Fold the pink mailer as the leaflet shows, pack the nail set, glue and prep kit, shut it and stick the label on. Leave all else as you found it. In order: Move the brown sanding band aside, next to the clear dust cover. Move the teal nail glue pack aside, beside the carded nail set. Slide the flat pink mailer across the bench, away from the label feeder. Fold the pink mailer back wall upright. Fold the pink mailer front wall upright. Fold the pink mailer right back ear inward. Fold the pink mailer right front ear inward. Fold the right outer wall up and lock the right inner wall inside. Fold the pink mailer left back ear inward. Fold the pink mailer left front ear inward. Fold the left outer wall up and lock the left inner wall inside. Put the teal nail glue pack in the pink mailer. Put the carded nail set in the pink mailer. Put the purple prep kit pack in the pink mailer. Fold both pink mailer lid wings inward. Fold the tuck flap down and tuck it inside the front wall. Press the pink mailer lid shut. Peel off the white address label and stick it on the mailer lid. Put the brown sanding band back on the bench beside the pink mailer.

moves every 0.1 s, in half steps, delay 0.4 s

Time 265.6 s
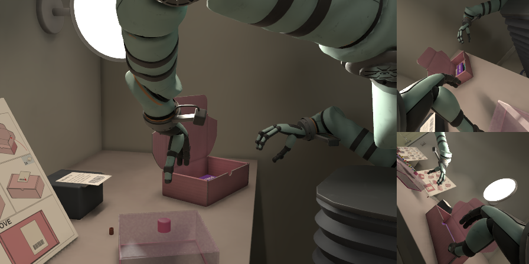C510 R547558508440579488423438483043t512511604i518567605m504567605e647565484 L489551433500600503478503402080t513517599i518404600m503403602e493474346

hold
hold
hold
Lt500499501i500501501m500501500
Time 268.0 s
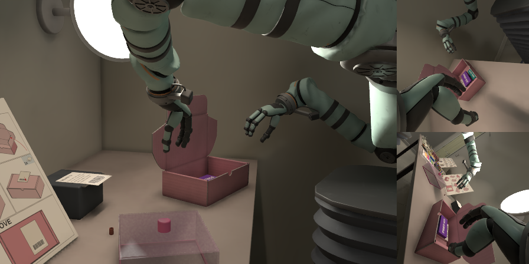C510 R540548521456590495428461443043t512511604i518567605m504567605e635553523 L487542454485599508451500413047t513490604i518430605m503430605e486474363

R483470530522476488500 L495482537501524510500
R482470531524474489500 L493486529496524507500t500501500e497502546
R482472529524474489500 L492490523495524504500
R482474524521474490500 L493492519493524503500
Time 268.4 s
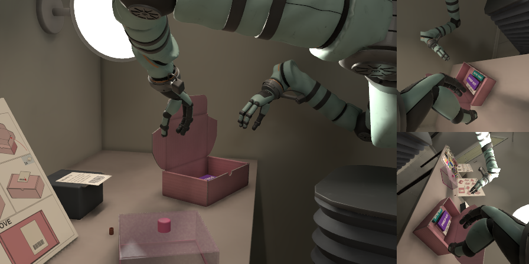C510 R535542530467594504440482422043t512511604i518567605m504567605e624537540 L485536467477596515435496424042t513488604i518433605m503432605e483475375

R479478518515472491500 L492492516493524503500
R475484510510468492500 L490492515493524503500
R473488504507466493500 L490494515493526503500
R473490502507466493500 L492492516493526503500
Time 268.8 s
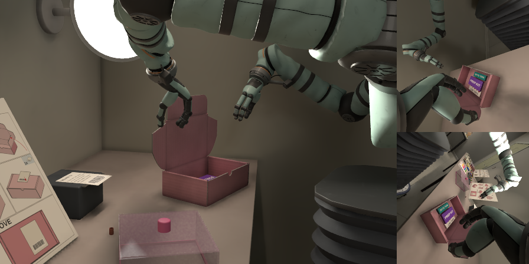C510 R531536538473595515456501410043t512511604i518567605m504567605e614525547 L483534474476596517422491438043t513489604i518433605m503432605e483476385

R472490499509466494500 L492492516493524503500
R472490499509468494500 L492492516492524505500
R474490500507468493500 L492492516492524505500e511518550
R473490502507466493500 L492494516493524503500e512526552
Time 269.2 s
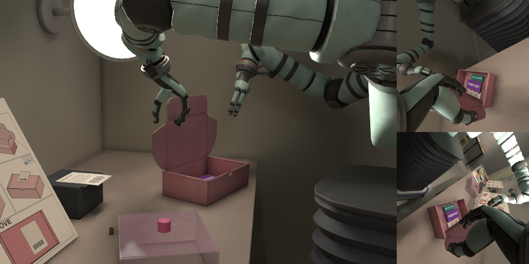C510 R526533540476596515480510403043t512511604i518567605m504567605e602516548 L481533478477596516411487456043t513489604i518433605m503432605e484478394

R471490501509466494500 L492494516493524503500e516522553
R474490500509468494500 L492494516493522503500e519518555
R487492499505482496500 L495496508496514502500e514512537
hold
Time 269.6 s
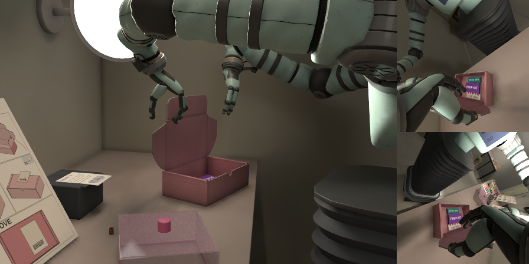C510 R519532541477596514507516402043t512511604i518567605m504567605e590509546 L478531482478596515405483474043t513489604i518433605m503432605e486481404

R504496498502500501500
hold
R501496498500500500500 L502496497
hold
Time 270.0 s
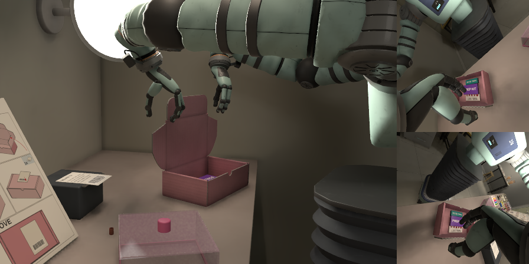C510 R514531541479597514526519405043t512511604i518567605m504567605e583504543 L476531485479597515403481488043t513489604i518433605m503432605e488483411

hold
L500498496
hold
hold
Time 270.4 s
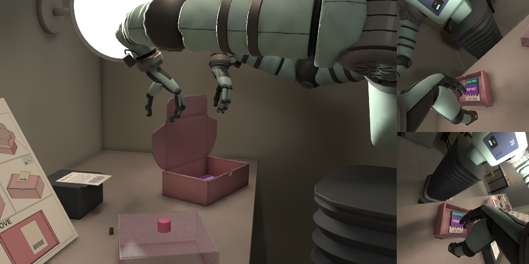C510 R514531541478597514526520405043t512511604i518567605m504567605e583504543 L477531485479597515403480488043t513489604i518433605m503432605e488483411

hold
R497522501t500501500m500499500 L497520501i500501500m500502500e504528512
R492546505t501508500i500495500m500497500 L493546503t501493500i500505500e506546516
R490554505t500503500i500498500 L491554504t500498500i500502500
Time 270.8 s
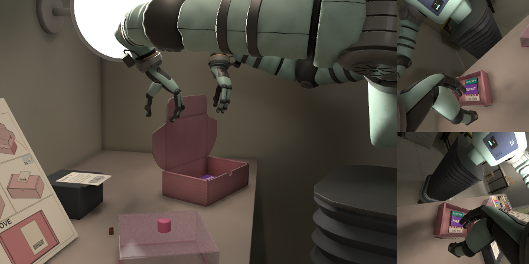C510 R514531541478597514526520405043t512511604i518567605m504567605e583504543 L476531485479597515403481488043t513489604i518433605m503432605e488483411

R490548505t500504500i500497500 L492548505500498500500t500497500i500502500m500501500
R498528499t501511498i500492499m500495499 L501528498t500489498i500507499m500505499
R508506491500502500500t500504500i500495500m500495500 L510506492502498501500t500496500i500506500m500505500
R512496489t500502500i500496500m500495500 L513496491502496501500t500497500i500505500m500509500
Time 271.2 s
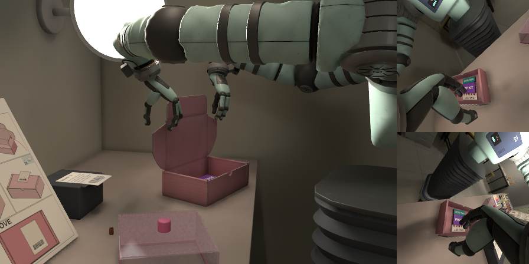C510 R513540543479597514526519405037t513516604i518565605m504565605e581509541 L475540486479597514403481488038t513485604i518436605m503434605e489490413

R512496489501502503500t499500501i500497500m500496500 L514496493t500499501i500504501
R511496490499504502500t500502501i500496500m500495500 L512498493502498501500t500497500i500505500
R508496491i500496500m500495500 L510498495502498501500t500496500i500506500m500504500
R508498491500502500500t500504500i500497500m500495500e500510496 L512498496501496498500t500496500i500507499m500504500
